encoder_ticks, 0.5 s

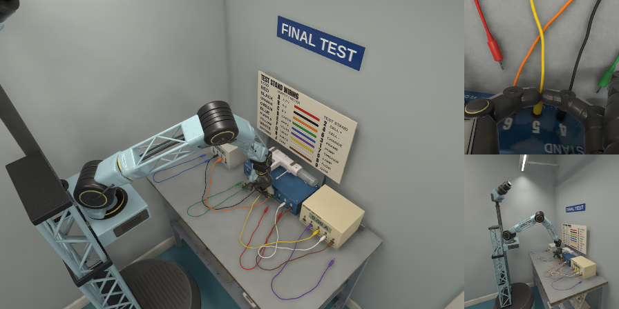R joints 36 60 26 99 -48 28 -75, 726 -185 36, 8 1 -100, -10 99 0, 0, tips 0 -13 160, 30 107 171, 0 8 161, -30 116 165. Torso joints 630. Camera -35 -911 1326, 45 56 -69, 76 -65 -4
2454,2731,2347,3174,1506,2367,1193,0,0,-13,160,30,107,171,0,8,161,-30,116,165,630

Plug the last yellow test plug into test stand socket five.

2451,2730,2345,3170,1509,2362,1201,0,0,-10,158,30,111,168,0,2,158,-30,118,162,630
